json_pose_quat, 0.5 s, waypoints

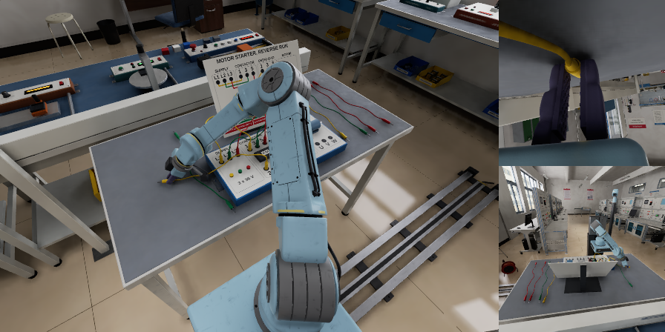R 585 115 817, 22 56 -80, -93 37 0, 11. Base. Head -32 49. Camera 6 144 1481, 56 -34 -76, -52 -85 0
{"arm": {"position": [0.585, 0.115, 0.817], "rotation": [0.263, -0.533, 0.783, 0.181], "gripper": 0.011}, "base": [0.000, 0.000, 0.000], "head": [-0.553, 0.859]}

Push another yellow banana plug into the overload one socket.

{"arm": {"position": [0.581, 0.067, 0.961], "rotation": [0.217, -0.345, 0.909, 0.086], "gripper": 0.000}}
